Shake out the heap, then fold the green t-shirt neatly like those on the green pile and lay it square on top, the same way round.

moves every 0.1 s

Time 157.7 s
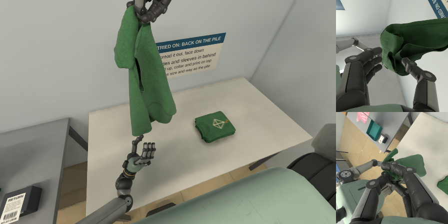C550 R483521341443580481539547579000t500505642i523487639m500517652r477486639e585488304 L474635320544430556440523577045t500532645i523470646m500469647r477469646e412631230 E482550

L500492499502504495500
L500496499501501497500
hold
hold
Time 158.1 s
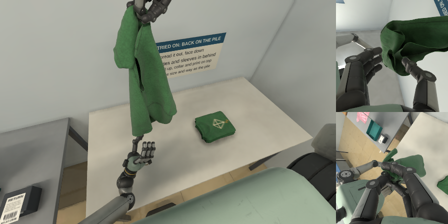C550 R483522341443580481539547579000t500504642i523487639m500517652r477486639e585488304 L474634320543428554442524578045t500532645i523470646m500469647r477469646e415632230 E482550

hold
hold
hold
L499499498
hold
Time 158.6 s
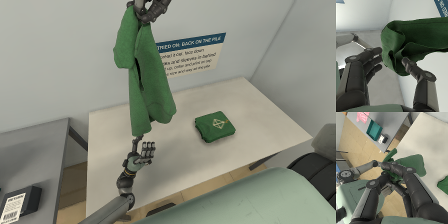C550 R483522341443580481539547579000t500505642i523487639m500517652r477486639e585488304 L474634320543428554442524578045t500532645i523470646m500469647r477469646e415632230 E482550

hold
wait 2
L500496497
L500493496
L500489496
